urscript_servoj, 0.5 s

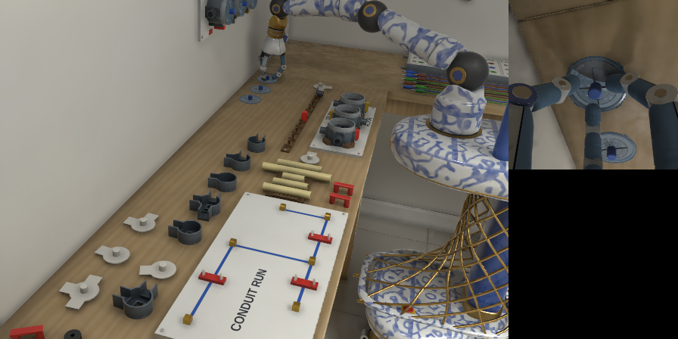R joints 31 70 36 35 -36 73 -150, 699 -248 22, 14 -6 -99, -75 64 -14, 31, tips 0 -23 147, 20 11 146, -21 12 147. Torso joints 490. Base. Camera 241 1546 655, 23 -84 -49, -96 -29 5
servoj([0.5444, 1.2154, 0.6347, 0.6150, -0.6337, 1.2734, -2.6187])
rq_move(200)
set_thumb([0.000, -0.023, 0.147])
set_index([0.020, 0.011, 0.146])
set_middle([-0.021, 0.012, 0.147])
set_torso([0.490])
set_base([0.000, 0.000, 0.0000])

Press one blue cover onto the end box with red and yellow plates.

servoj([0.5455, 1.2144, 0.6346, 0.6185, -0.6337, 1.2703, -2.6175])
rq_move(217)
set_thumb([0.000, -0.018, 0.147])
set_index([0.016, 0.009, 0.146])
set_middle([-0.016, 0.010, 0.147])
